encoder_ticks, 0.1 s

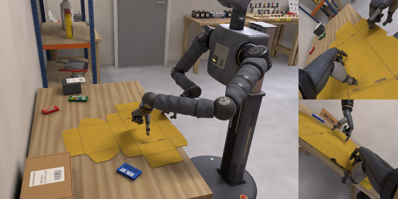R joints 21 29 -83 122 -40 -81 80, 391 -17 10, 47 6 -88, 87 12 47, 26, tips 16 18 107, 16 75 107, 7 43 74, -10 40 65, -21 39 59. L joints 62 33 -73 78 93 -62 -49, 562 96 45, -1 4 -100, -10 99 4, 63, tips 15 7 124, 15 -100 125, 6 -44 74, -10 -40 66, -21 -39 59. Torso joints 680. Base. Camera 928 1199 778, -30 -84 -45, -95 32 4
2288,2374,1101,3434,1598,1121,2962,26,16,18,107,16,75,107,7,43,74,-10,40,65,-21,39,59,2756,2421,1218,2933,3106,1346,1489,63,15,7,124,15,-100,125,6,-44,74,-10,-40,66,-21,-39,59,680,0,0,2048

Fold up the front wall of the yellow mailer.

2281,2376,1099,3411,1589,1141,2978,28,16,17,107,16,77,107,6,44,75,-10,40,66,-21,39,59,2735,2406,1217,2903,3105,1357,1452,63,15,7,124,15,-100,125,6,-44,75,-9,-40,66,-21,-39,60,681,0,0,2048
